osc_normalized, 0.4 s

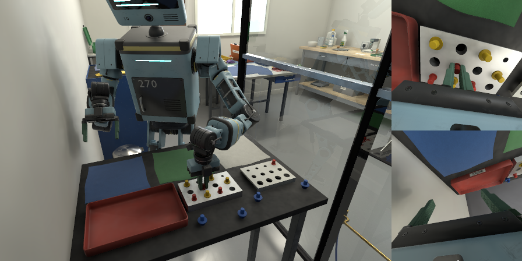R 432 -141 197, 63 22 -75, -34 94 -1, 110. L 483 280 45, -1 -1 -100, -50 86 0, 12. Base. Camera 1164 374 629, -88 -15 -45, -17 99 -2

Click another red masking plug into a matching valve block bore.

[0.000, 0.000, 0.000, 0.000, 0.000, 0.000, -1.00, 0.000, 0.000, 0.000, 0.000, 0.000, 0.000, 0.56, 0.000, 0.000, 0.000]
